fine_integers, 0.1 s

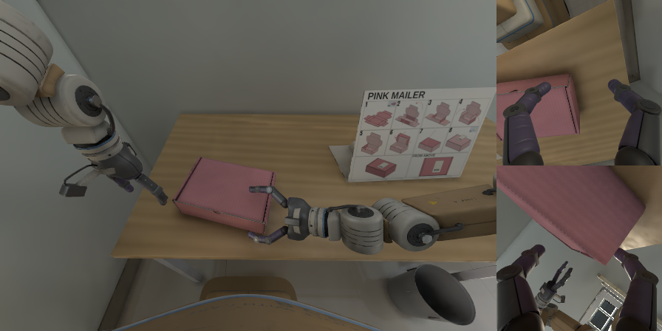R 303 -13 86, 34 83 -44, -81 3 -58, 100, tips 0 -58 146, 0 58 146. L 318 248 150, 0 0 -100, 35 94 0, 84, tips 0 51 146, 0 -50 147. Base. Head 0 49. Camera 105 0 503, 65 0 -76, 0 -100 0
30264,-1333,8591,-16474,12013,3026,9999,0,-5844,14644,0,5815,14647,31841,24842,15022,-5582,-30893,40,8372,0,5052,14612,0,-4981,14677,0,0,0,10,8561

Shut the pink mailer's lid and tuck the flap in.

31216,-1580,8578,-16470,12013,3028,10036,0,-5854,14642,0,5783,14652,31851,24820,15026,-5580,-30894,24,8345,0,5054,14610,0,-4909,14659,1,2,-1,24,8559
